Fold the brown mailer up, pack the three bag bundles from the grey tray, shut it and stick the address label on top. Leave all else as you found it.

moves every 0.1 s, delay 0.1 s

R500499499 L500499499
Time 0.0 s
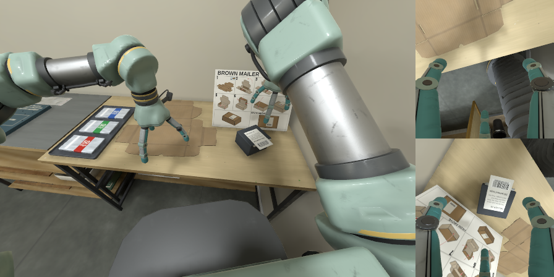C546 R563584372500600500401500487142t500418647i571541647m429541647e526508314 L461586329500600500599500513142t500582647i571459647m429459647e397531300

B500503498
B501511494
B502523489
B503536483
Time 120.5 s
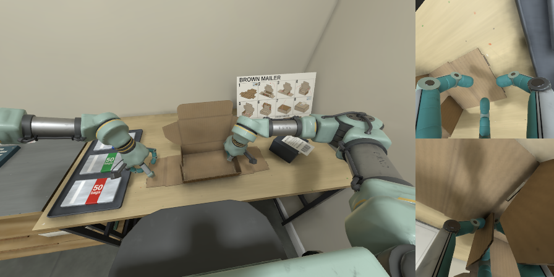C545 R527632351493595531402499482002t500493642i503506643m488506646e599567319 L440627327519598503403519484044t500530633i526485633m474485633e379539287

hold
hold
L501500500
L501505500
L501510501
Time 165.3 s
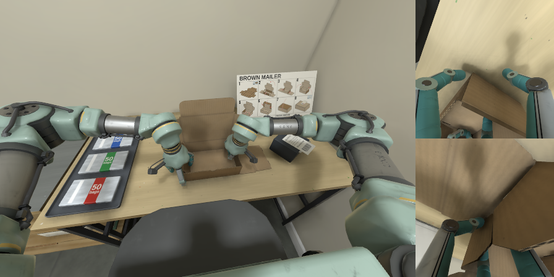C545 R527631351494595532401500483002t500491642i499504643m487503646e599566319 L474626324507600501404506525077t500546649i539476642m455483648e403553308

L502495499501500496500m509497498
L505491499501500492500m510499498
L508488500501500490500t500499499i499501501m508501498
L509486500501501488500m506501499
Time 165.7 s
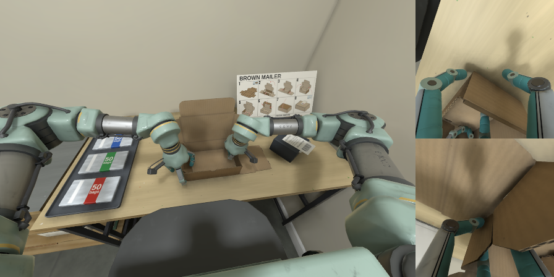C545 R527631351494595532401500483002t500491642i499504643m487503646e599566319 L475625324512599502404511526072t500544647i538478646m462476645e400554306

L508485500502501485500m504502500
L506484500503500481500m502502500
L505483500503500478500m501502500
L505483500502500477500m499502501
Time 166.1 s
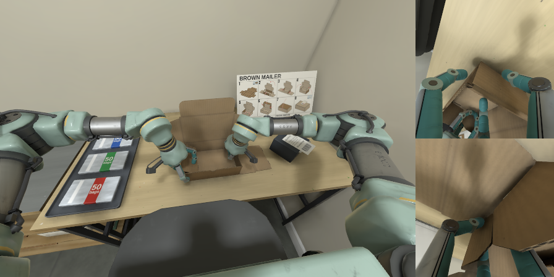C545 R527631351494595532401500483002t500491642i499504643m487503646e599566319 L478619324531595504408529527069t500543646i538478646m466478645e392559301

L502485500501499477500
L499486500500496478500m498501501
L497487501500495479500m498500500e475521473
L496487502499495481500m498499500
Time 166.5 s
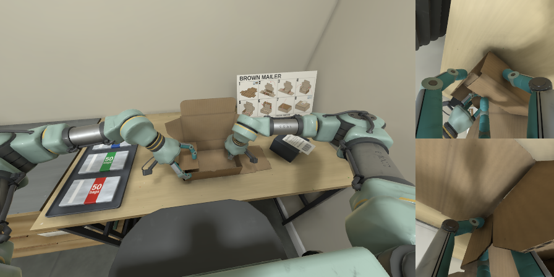C545 R528631351494595532401500483002t500491642i499504643m487503646e599566319 L479613324557582507420554524070t500545646i538478646m464479646e382567292

L497491507497493485500m498499500
L497494511494491490500t500498500
L499497515492490494500
L499498517491490496500t500497499
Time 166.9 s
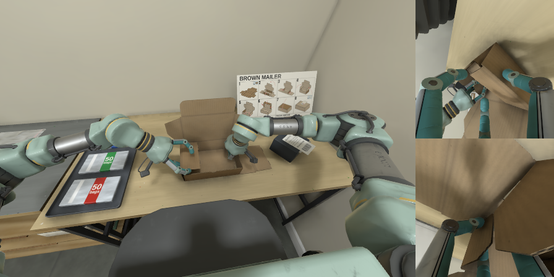C545 R528631351494595532401500483002t500491642i499504643m487503646e599566319 L479611327567573508426566515071t500545646i538478646m463478646e378571287

L500499516491491498500
L500500515492491500500
L501500515492491501500
L501501514493492502500t500499500
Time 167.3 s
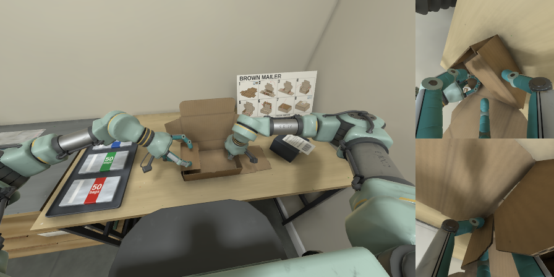C545 R528631351494595532401500483002t500491642i499504643m487503646e599566319 L478611333568573508427568498070t500543645i538478646m463478646e380571289

L501501510495494501500
hold
Lt500499501
L501499499500500500500
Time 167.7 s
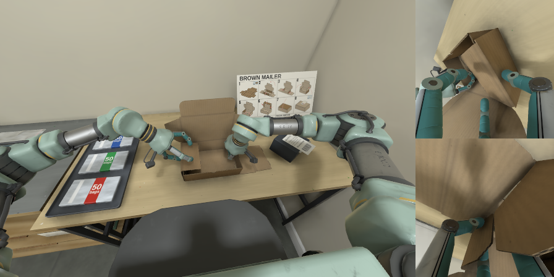C545 R528631351494595532401500483002t500491642i499504643m487503646e599566319 L478611336567574508426567491070t500543646i538478646m463478646e382571290

hold
hold
L503501499499500508500t500501500i496502495m503502495
L506503499498500515500i495503494m504502494
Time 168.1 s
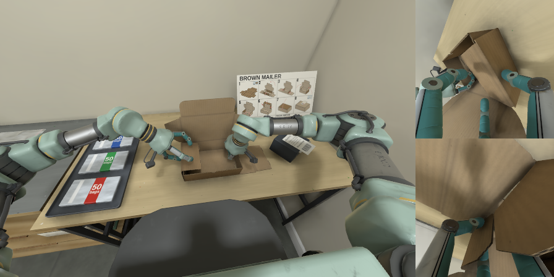C545 R528631351494595532401500483002t500491642i499504643m487503646e599566319 L478611336566574508426567491070t500543646i538478646m463478646e382570291

L508505499497499522500i496502494m504502494
L507506500497499523500t500494499i495503501m505503501
L505505500497499522500
L504505500498500519500t500492496i496503500m504503500
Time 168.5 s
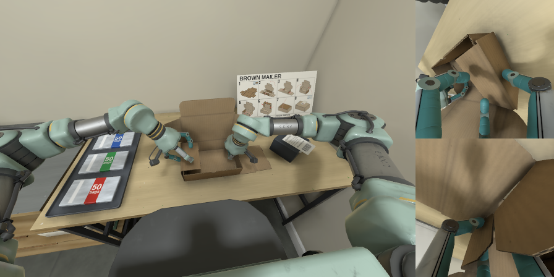C545 R528631351494595532401500483002t500491642i499504643m487503646e599566319 L479614336546588506412547488061t500542646i532482642m468481641e391561300

L504504500498500518500
L504505500498500517500i498501498m502501498
L504508500498500517500m501501499
L504511500498500516500t500496499i497502499m502501499
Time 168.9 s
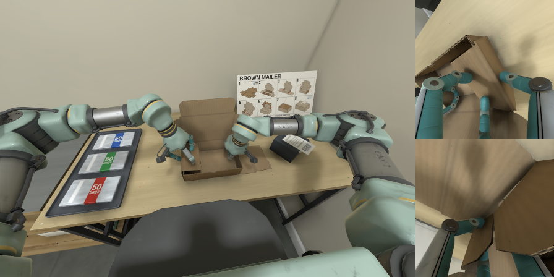C545 R528631351494595532401500483002t500491642i499504643m487503646e599566319 L480616336526596504404527487053t500537643i529483641m472484641e402553307

L503513500498500516500t500496498i496502498m503502498
L503515500498500515500t500495497i495503497m505503497
L501517500498500514500t500494497i495503497m505503497
L499519499498500511500t500493497i495504497m505503497
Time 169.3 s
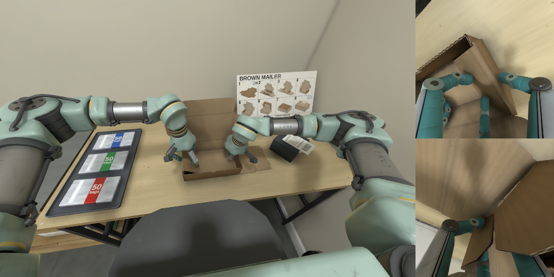C545 R527631351494595532401500483002t500491642i499504643m487503646e599566319 L481620336508600501401508487047t500535641i525484638m475485638e412550312

L494520498t500494497i498503498m503502498
L490521497499500503500t500497498i501502500m499501500
L486522497t500499499i504501502m496500502
L484522497i506501504m494500504
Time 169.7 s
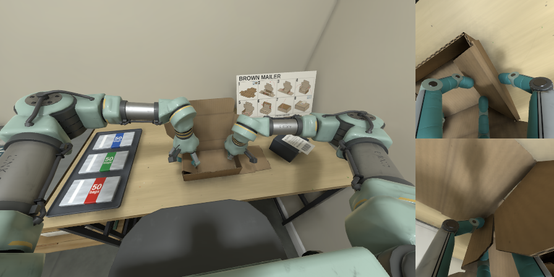C545 R527631352494594532401499483002t500491642i499505643m487503646e598567320 L480622336501600501401501487044t500534639i522482633m478483633e413550313

Li501505498m499504498
L487519496t500501500i508503506m492502506
Lt500502499i511503507m488502507
Lt500503500i512504510m486503510
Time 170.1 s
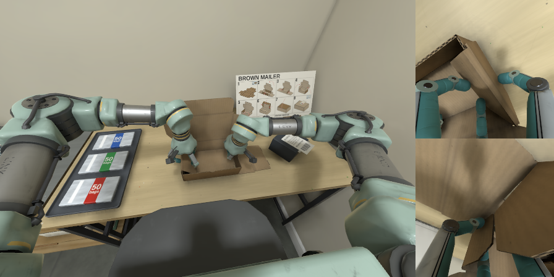C545 R527631352494594532402499483002t500491642i499505643m487504646e598567320 L478623337502600502401503488050t500535639i523477632m478478632e411551312

Lt500504501i515505510m483503510
Lt500501500i517506510m482505509
R499500500500500500500 L499500500500500500500t500502501i519507510m483507508
Lt500499500i520508510m485510506
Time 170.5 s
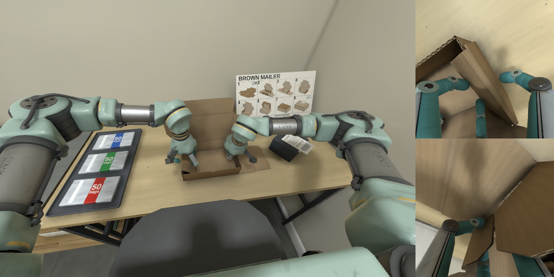C545 R527631352494594532402499483002t500491642i499505643m487504646e598566320 L478623337503600502401504488062t500538639i527474637m468473640e411551312

Li519510507m488511503
R500500500 Lt500499499m495509500
Rt500512492 Li508510501m498507499
Li506510499m501507498
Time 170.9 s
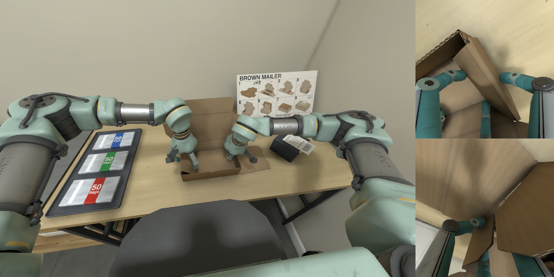C545 R527631351493594532402499482002t500492642i499505643m487504647e599566319 L479622336504600502401504488069t500537639i539477643m459480643e412550311

Li503511498m503507497
Rt500511491 L495505497i501511498m504507497
R502505499499501499500 L491513495498500503500i499510497m505507497
R504509498498502498500 L487523493497499505500t500499500i497510497m506506497
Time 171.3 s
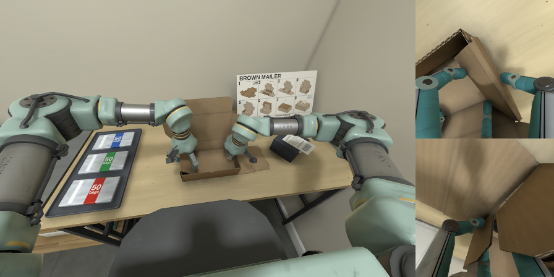C545 R527631351493594532402499482002t500491641i499505643m487504647e599566319 L479623336503600502401504488069t500538639i541480642m460484641e412550311

R504509498 L487524493i495509497m508503498
Rm503491497 Lt500500501i494510498m510504499
Rm504490497 Li494510500
L489517497i493512501m511508499
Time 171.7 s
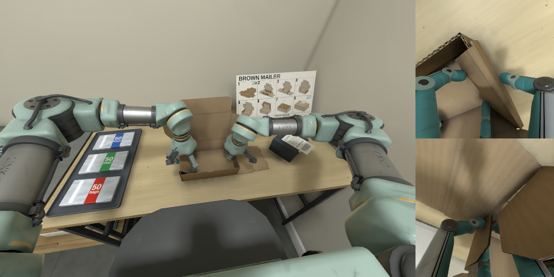C545 R526631352493594532402499483003t500492640i498505643m486506647e598567320 L477625336502600501401502487068t500538639i538478637m462478639e411552313

R504509499497502498500 Li492513501m511509499
Lt500500499i491514501m512510499
Li490515501m512512499
Lt500505504i494504504m505505504
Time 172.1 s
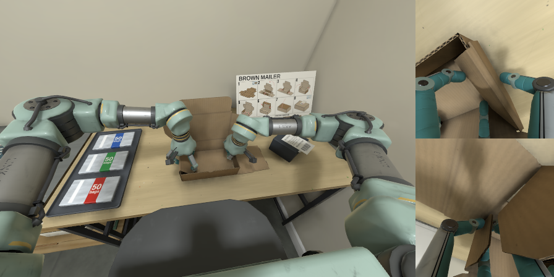C545 R527631352494595532401499483003t500492640i498505643m486506646e598567320 L477625336502600501401502487067t500538639i538477638m465477639e411552313

Lt500496507
Li495505504m504507504
Lt500495505i499511503m500513503
Lt500494504i500513503m500514503
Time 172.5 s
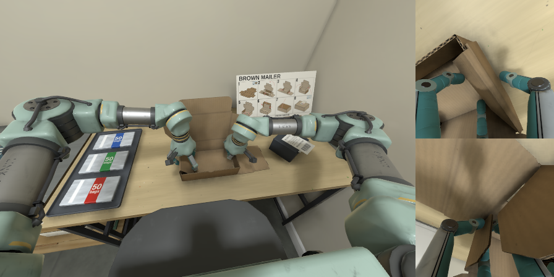C545 R527631352494595532401499483003t500492640i499505643m486506646e598567320 L477626336502600501401502487066t500535646i535471641m467472642e411552313

L492514497498499504500t500493503i500514503m500514503
L491514497t500489501i500514503m500514503
Lt500489501i500514503m500514503
Lt500488500i500514503m500514503
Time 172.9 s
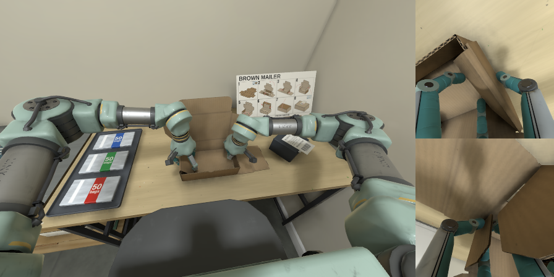C545 R527631352494595532401499483003t500492640i498505643m486506646e598567320 L477625336502600501401502487063t500531650i535472643m468473644e411552313

hold
Lt500479495i495516500
Lt500480494i495517499
hold
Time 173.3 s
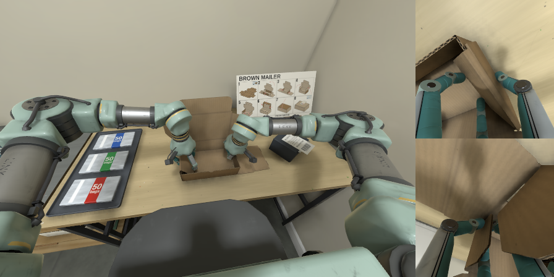C545 R527631352494595532401499483003t500492640i498505643m486506646e598567320 L477625337502600501401502487062t500529652i534471645m468471646e411552313

hold
L495514497
L496512497
L497510497
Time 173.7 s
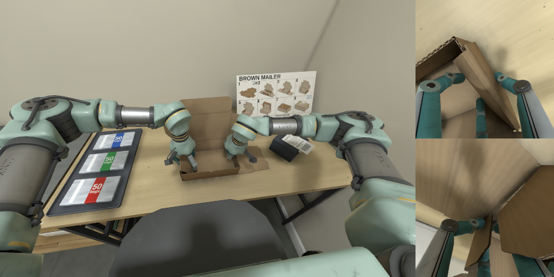C545 R527631352494595532401499483003t500492640i498505643m486506646e599567320 L477625336502600502401502487061t500528652i534471645m468471646e411552312

L498508498
L499506498
L500505498
L500504498
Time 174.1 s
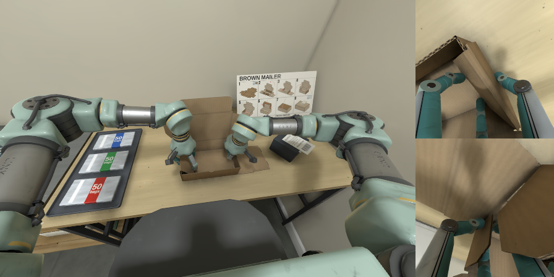C545 R527631352494595532401499483003t500492640i498505643m486505646e599567320 L477625336501600501401501487061t500529652i534471645m468471646e412551312

hold
Lm501515501
Lm503514500
Li495516499m504514500
Li500511502m496512500
Li499514503m497512500
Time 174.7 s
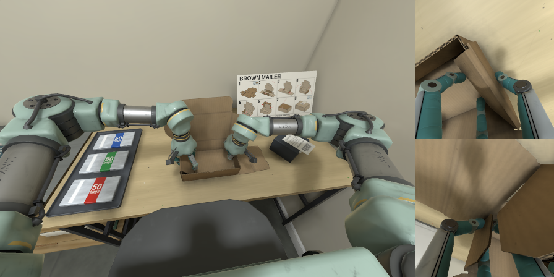C545 R527631352494595532401499483003t500492640i498505643m486505646e599567319 L478625336501600501401501487061t500530652i534472645m469472646e413551312

Li500514503m499513500
Li499514503m500514500
Li497516501m502515499
Li495517500m504516499
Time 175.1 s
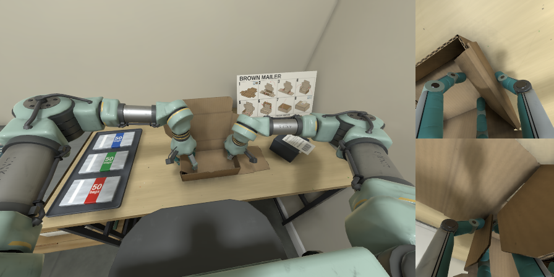C545 R527631351494595532401499483003t500492640i498505643m486505646e599567319 L478624336501600499401501487061t500530652i533472648m468472647e413551312

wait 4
Rt500506497i497495498m502495499
Rt500501500i499500500m501500500
Rt500499501i501501500m499501500
R503508499t500497501i503501500m497501500
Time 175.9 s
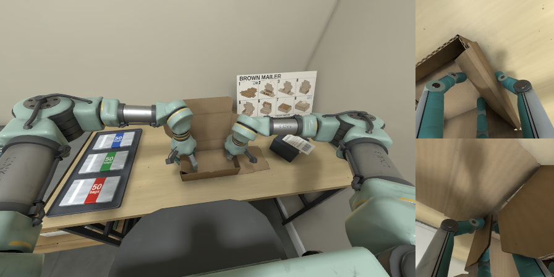C545 R528631352494595531401499484005t500492640i499507643m486507646e599567319 L478624336501600499401501487061t500530652i533472648m468473647e413551312

R503506498t500496502i504501500m496501500
R502503496t500482506i511503498m493503497
R503499495t500466508i520507494m487507493
R502493494t500453507i530512489m483510489
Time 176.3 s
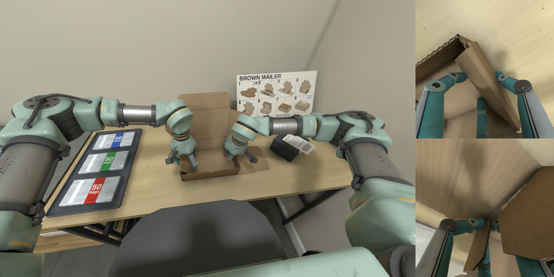C545 R528630350495595531401500484025t500478643i511511638m478511641e599566319 L478624335501600499401501487061t500530652i533472648m468473647e413551312

R503482493t500453504i523508493m491506490
R502472493t500457497i512503496m497503494
R501459494t500488499i502499500m502500498
R501455493500499500500t500509501
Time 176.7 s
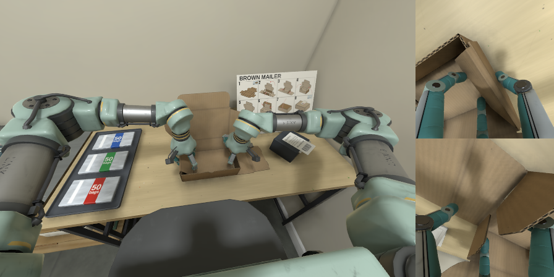C545 R528623348496595530401500484072t500433644i528516633m472516633e600561319 L477624335501600499401501487060t500531652i533473648m468473647e412551312

R503455492499497501500t500520502m502499500
R506459491497493503500t500517501
R514468491494487506500t500512499
R520478490491480508500t500509496
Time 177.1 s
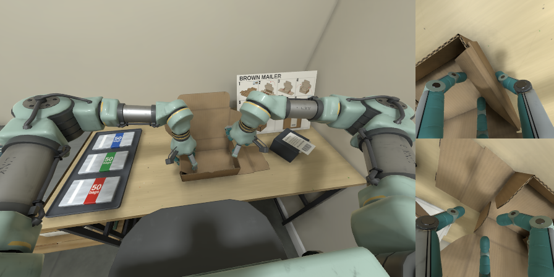C545 R530608345490596527403497477055t500454646i526515633m474515633e605554316 L478624335501600499401501487060t500531652i533473648m468473647e413551312

R526485490488475510500t500508494
R527488490488472511500t500507493e535500470 Le505503502
R526489492490471513500t500505494
R523491495494471514500t500505494
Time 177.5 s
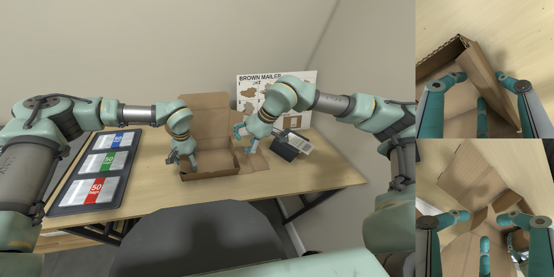C545 R539604342472596508416480450048t500464639i526515633m474515633e617554305 L477625335501600499401501487060t500531652i533473648m468473647e412551312

R519494498499473515500t500506495
R516497500502474516500
R513499503506475517500
R511500505509475518500t500501499
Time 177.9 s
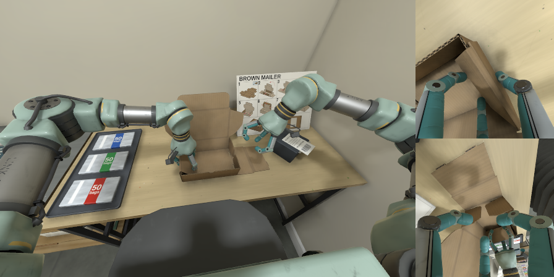C545 R545603341454589496442466426045t500470634i526515633m474515633e624557297 L477625335501600499401501487060t500531652i533473648m468473647e412551312

R510501507511476519500t500500499
R508501507511477518500
R506501505508484513500
hold
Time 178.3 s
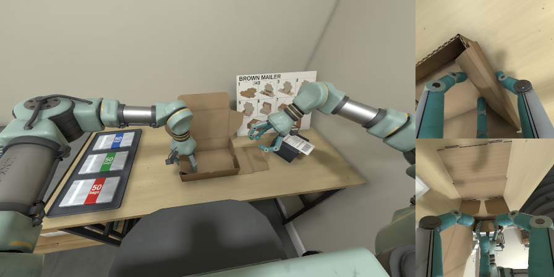C545 R548603344438578492471467410044t500470633i526515633m474515633e627561293 L477625335501600499401501487060t500531652i533473648m468473647e412551312

hold
L498506497
R499499499500500500500
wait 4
R499499500
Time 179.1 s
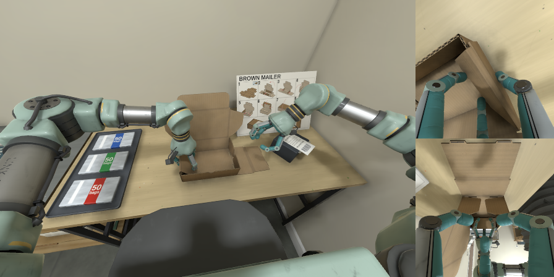C545 R548603344436577491473468409044t500470633i526515633m474515633e627561293 L477625335501600499401501487060t500531652i533473648m468473647e412551312

R498500500
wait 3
Rm499500500
Rt500490506i509505506m491505506
Rt500465510i532518511m468518511
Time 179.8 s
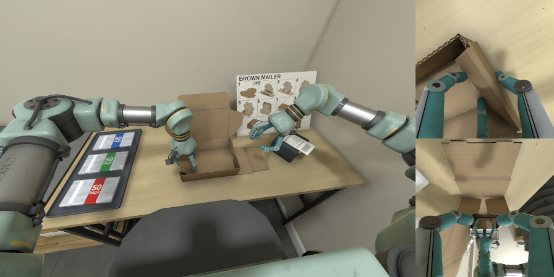C545 R548604344436577491473468409045t500470633i526515633m474515633e627562293 L477625335501600499401501487060t500531652i533473648m468473647e412551312

Rt500440502i555532503m445532503
Rt500437490i558533490m442534490
Rt500457486i539522486m461523486
Ri520512487m480512487
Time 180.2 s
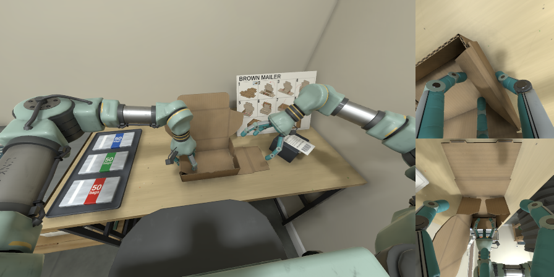C545 R548604344436577491473468409142t500405635i583548638m417548637e627562293 L477625335501600499401501487060t500531652i533473648m468473647e412551312

Rt500491495
hold
R498499499t500497498
R490503499499500503500 L495506497
R479508498499499506500 L492506497
